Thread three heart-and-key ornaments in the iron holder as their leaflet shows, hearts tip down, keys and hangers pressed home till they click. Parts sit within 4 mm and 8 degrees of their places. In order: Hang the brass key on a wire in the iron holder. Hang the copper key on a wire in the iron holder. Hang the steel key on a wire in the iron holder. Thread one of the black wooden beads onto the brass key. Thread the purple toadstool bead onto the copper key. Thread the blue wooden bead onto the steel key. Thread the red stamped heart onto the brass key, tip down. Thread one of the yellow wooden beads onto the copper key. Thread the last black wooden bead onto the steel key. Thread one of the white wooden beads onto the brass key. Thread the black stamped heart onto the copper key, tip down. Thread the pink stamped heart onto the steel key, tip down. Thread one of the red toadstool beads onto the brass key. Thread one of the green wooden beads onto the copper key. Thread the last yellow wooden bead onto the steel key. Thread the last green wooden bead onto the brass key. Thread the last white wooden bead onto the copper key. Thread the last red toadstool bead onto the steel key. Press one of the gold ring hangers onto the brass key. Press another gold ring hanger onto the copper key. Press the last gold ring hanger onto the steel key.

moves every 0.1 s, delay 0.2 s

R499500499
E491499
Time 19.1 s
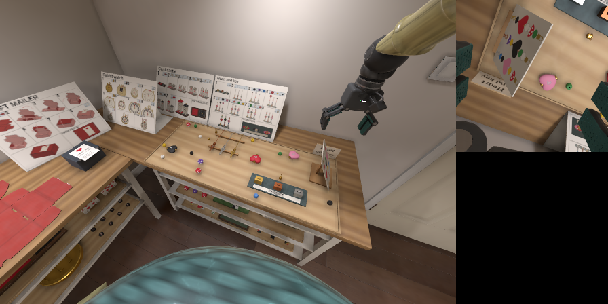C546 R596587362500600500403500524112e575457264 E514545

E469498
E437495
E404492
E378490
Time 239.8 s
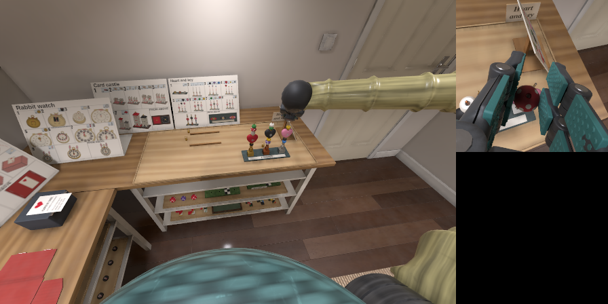C545 R565594401528567569593499462026e654533308 E493545

R505506506501500501500
R501507502
R500507500
R500507499
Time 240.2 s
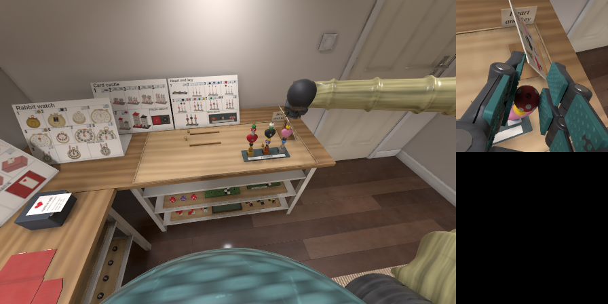C545 R569596406527567569593502462026e656536306 E493545

R499507499
R499505500
hold
hold
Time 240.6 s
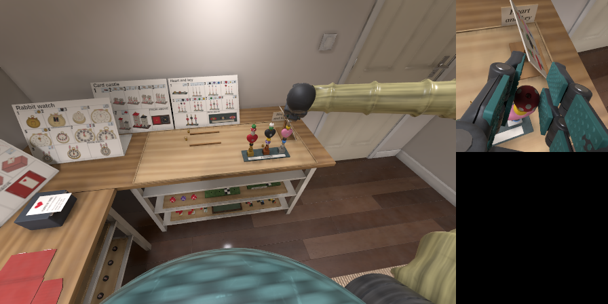C545 R569598406527567570593502462026e656537307 E493545

R500505500
R500510499
R500513499
R500513500
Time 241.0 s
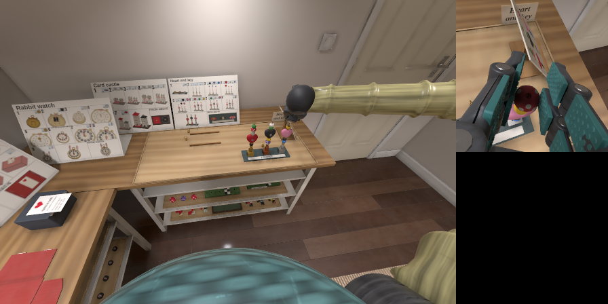C545 R569600407527567569593502462026e656537307 E493545

R499510500
R499506500500500500518
hold
hold
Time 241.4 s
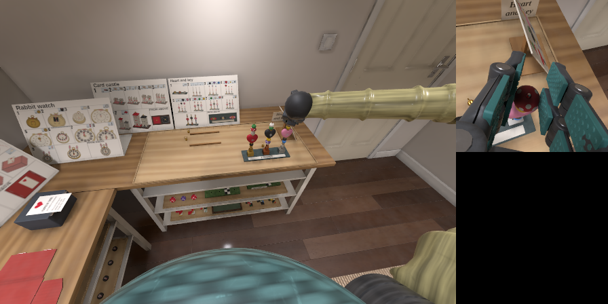C545 R569604406527567569593502462026e656539308 E493545

hold
hold
hold
R498497495
R495491490500499500500
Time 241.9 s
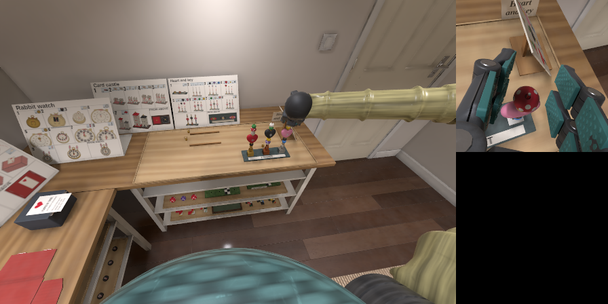C545 R569605406527567569593502462044e656539308 E493545

R491482483500495500500
R487476480499490500500
R484475486498481500500
R480477496496472501500
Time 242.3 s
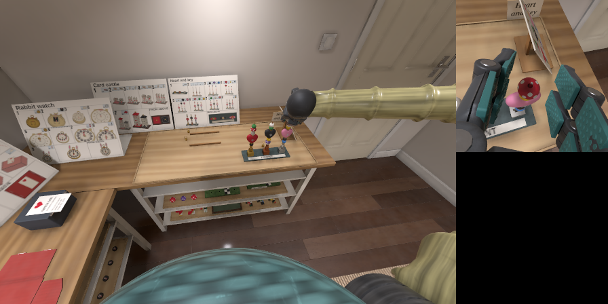C545 R567599401523567571595502467044e657538306 E493545

R480481505496467500500
R481487511496465500500
R483493515495466499500
R485496517496468499490e500493497
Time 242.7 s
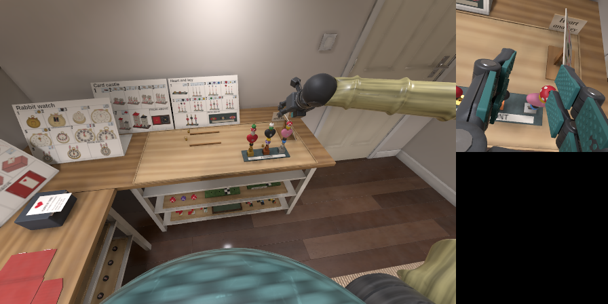C545 R558589400493571570600501509044e663540296 E493545

R487500516497469499500
R489502515497470499500
R491505516498471499500
R492508516498472498500
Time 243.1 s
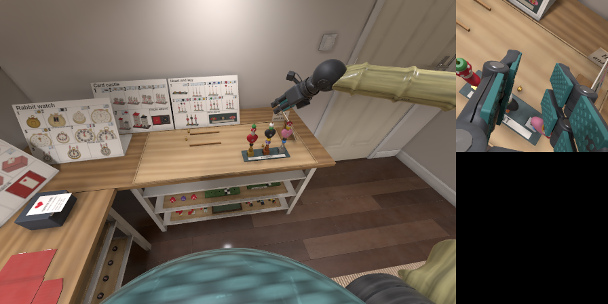C545 R552588406465576555585501553034e663539295 E493545

R492510515498472498500
R492511514499470497500
R494514514499468497500
R494517514499466497500
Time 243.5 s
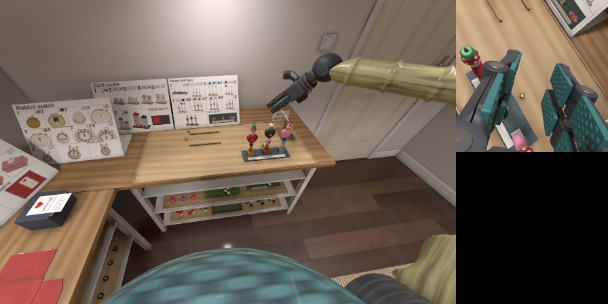C545 R549591413448579533554501584034e660541303 E493545

R494519513500464497500
R495521511501463497500
R496523509501463498500
R497524508501462498500
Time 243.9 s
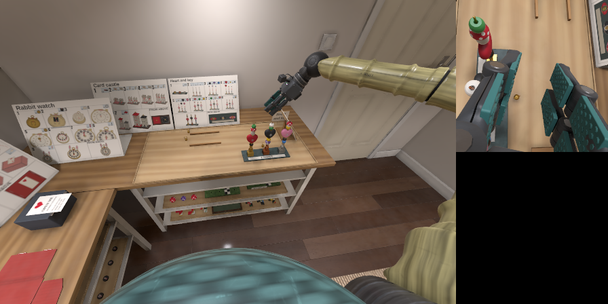C545 R546598419442581502504500600034e651545317 E493545

R498525506501462498500
R498526503501462498500
R498527501501462498500
R499528500501462499500
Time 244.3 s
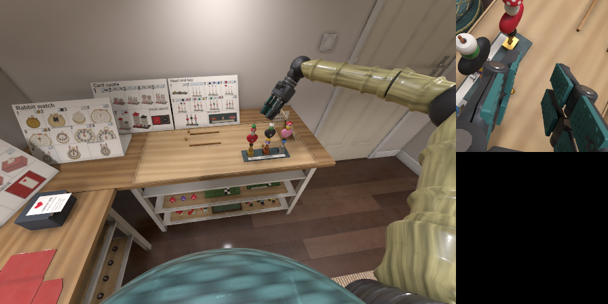C545 R545608422451583472449499586034e638550333 E493545

R500529498500462499500
R501530495500462499500
R500531493500462499500
R501532491499463499500
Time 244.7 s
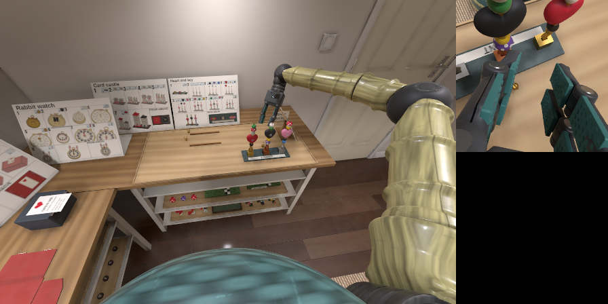C545 R545620422474583450410499545034e623556346 E493545

R501533490499467499500
R501530491499475499500
R501522494500485499500
R500514496500492499500
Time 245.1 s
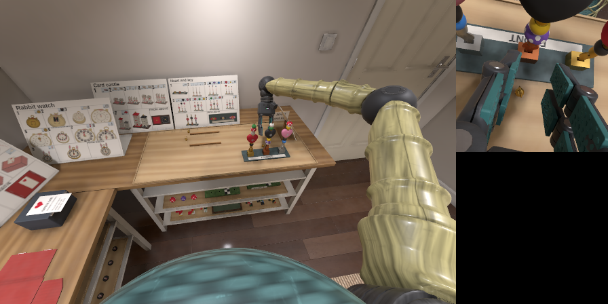C545 R546634418502582442400499495034e612561353 E493545

R500507498
hold
hold
hold
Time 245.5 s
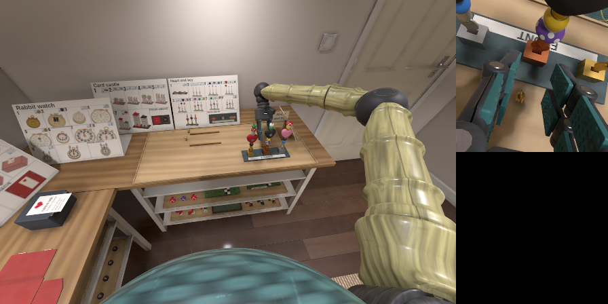C545 R546638417509581443401499484034e609563355 E493545

hold
R502507498501499500500
R503515497501498500500
R503523497501498500500
R501526499501498499500
R500522500
